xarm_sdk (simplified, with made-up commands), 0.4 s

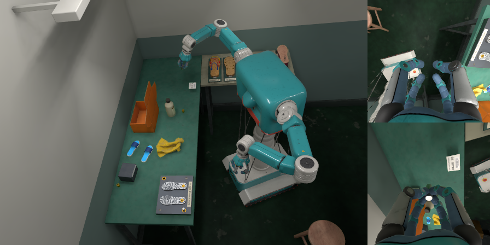R 378 -507 274, 29 -18 -94, -12 97 -23, 8, tips 0 -9 122, 9 0 122, 0 12 122, -12 0 122. L 356 345 190, 19 4 -98, 83 53 18, 28, tips 0 21 123, 21 0 123, 0 -20 123, -20 0 123. Base. Camera 699 1066 1598, -10 -63 -77, -94 31 -14
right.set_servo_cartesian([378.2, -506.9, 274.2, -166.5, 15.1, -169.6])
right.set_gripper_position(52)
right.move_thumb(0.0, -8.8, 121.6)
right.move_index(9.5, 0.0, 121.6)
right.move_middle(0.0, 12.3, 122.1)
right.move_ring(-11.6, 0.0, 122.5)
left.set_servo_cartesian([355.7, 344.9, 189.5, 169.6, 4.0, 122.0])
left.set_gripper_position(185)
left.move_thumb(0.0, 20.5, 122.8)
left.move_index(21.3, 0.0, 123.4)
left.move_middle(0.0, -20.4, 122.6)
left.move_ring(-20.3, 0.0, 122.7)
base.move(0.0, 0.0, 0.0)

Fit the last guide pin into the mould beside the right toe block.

right.set_servo_cartesian([379.4, -506.7, 274.1, -166.5, 15.0, -169.6])
right.set_gripper_position(0)
right.move_thumb(-1.0, 14.2, 104.6)
right.move_index(-22.5, 1.0, 94.7)
right.move_middle(-2.0, -22.6, 90.2)
right.move_ring(24.4, 1.0, 89.5)
left.set_servo_cartesian([356.6, 344.9, 189.1, 169.7, 4.0, 122.0])
left.set_gripper_position(190)
left.move_thumb(0.0, 20.6, 122.8)
left.move_index(21.6, 0.0, 122.6)
left.move_middle(0.0, -20.7, 122.7)
left.move_ring(-20.6, 0.0, 122.8)
base.move(-51.0, -1.0, 2.7)
